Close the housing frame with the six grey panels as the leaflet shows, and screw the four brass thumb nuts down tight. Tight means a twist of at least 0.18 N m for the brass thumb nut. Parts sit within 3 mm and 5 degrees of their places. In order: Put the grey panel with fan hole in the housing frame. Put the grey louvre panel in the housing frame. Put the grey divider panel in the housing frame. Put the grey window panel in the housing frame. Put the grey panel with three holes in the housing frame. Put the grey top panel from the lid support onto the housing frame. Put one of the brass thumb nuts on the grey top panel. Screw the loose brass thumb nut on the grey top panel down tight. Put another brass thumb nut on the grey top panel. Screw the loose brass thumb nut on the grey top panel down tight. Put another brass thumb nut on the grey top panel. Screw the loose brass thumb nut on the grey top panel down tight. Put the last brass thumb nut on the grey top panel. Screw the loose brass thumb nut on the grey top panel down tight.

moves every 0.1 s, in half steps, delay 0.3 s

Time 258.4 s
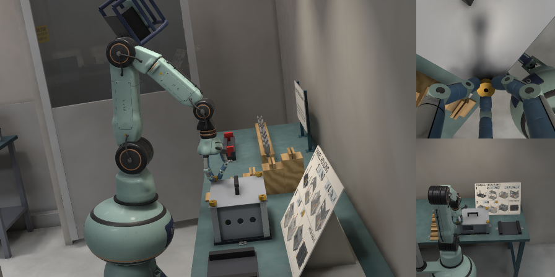C513 R485647728501600500400501500019t500483647i516509647m485509646e421526739

Rt500504499i495498498m505497498
Rt500499500i501500500m499501500
Rt500497500i503501500m497502500
R500500500t500496500i504502500m496503500
Rt500493499i506504499m494504500
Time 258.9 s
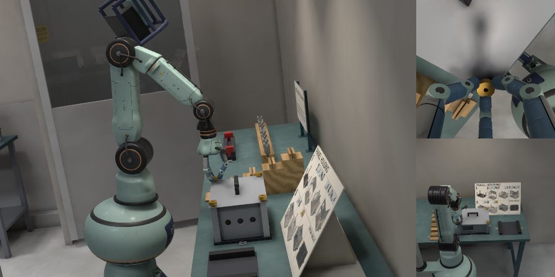C513 R485647728501600500400501501021t500482647i517509647m485509647e421526739

Rt500495499i504503499m495503500
Ri502502499
Ri500501500
R500500500500490500500t500501500
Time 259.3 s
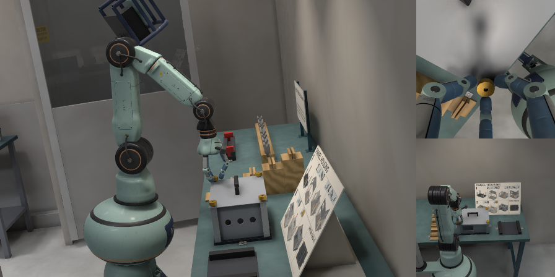C513 R485647728500600500400500501033t500475647i522512647m480512647e421526739

R499502503501472502500
R499502503501438502500
R500500500500408500500
R500500500500394500500
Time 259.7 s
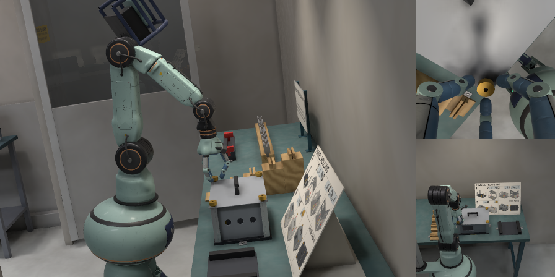C513 R484647728500600500400500491036t500475647i523513647m478513646e421526739

R500500500500392500500
R500500500500392500500
R500500500500390500500
R500500500502390499500
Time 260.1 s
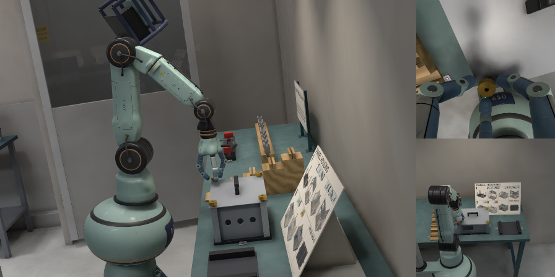C513 R484647729499600500427500432036t500475647i523513647m478513646e422526739

R500500500502390499500
R499500498500392500500
R500500500500390500500
R500500500500390500500
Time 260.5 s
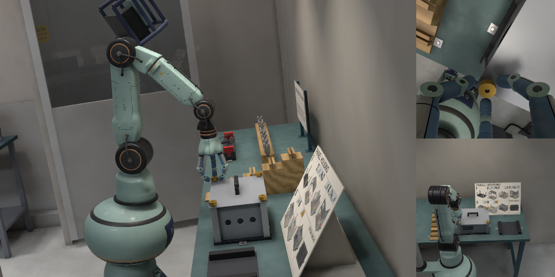C513 R484647729500600500502500400036t500475647i523513647m478513646e421526739

R500500500500390500500
R500500500500390500500
R500500500500390500500
R500500500500390500500
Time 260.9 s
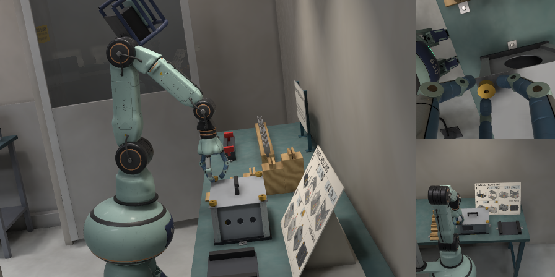C513 R484647729500600500575500434036t500475647i523513647m478513646e421526739

R500500500500392500500
R500500500500390500500
R500500500500390500500
R500500500500390500500
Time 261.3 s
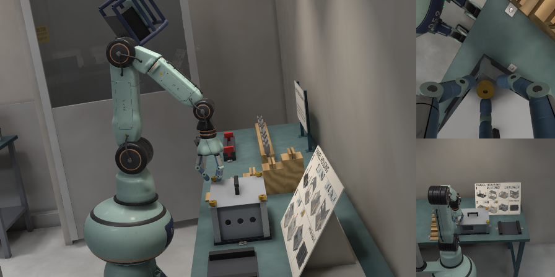C513 R484647729500600500599500511036t500475647i523513647m478513646e421526739

R500500500500390500500
R500500500500392500500
R500500500500392500500
R500500500500390500500
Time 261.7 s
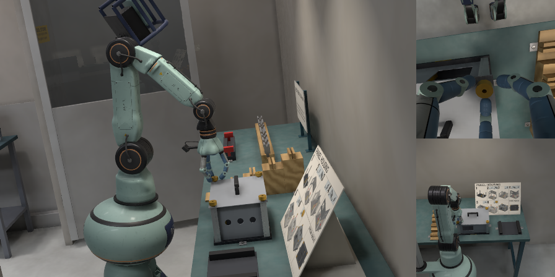C513 R484647729500600500548500588036t500475647i523513647m478513646e421526739

R500500500500390500500
R500500500500390500500
R500500500500390500500
R500500500500390500500
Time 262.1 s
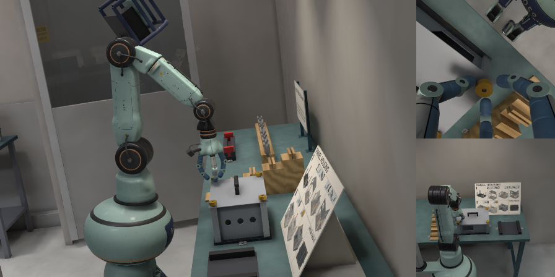C513 R484647729500600500478500598036t500475647i523513647m478513646e421526739

R500500500500400500500
R500500500499438498500
hold
R500500500500496500500
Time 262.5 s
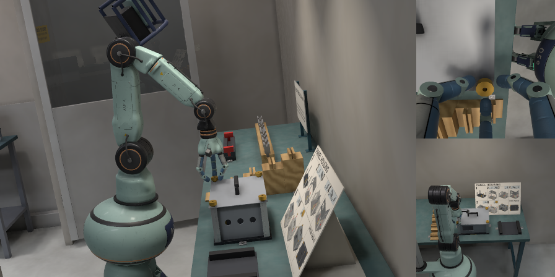C513 R484647729499600500413499550036t500475647i523513647m478513646e422526739

Rt500505500i496497500m504497500
hold
Rt500505500i496497500m504498500
Rt500505500i495498500m504498500
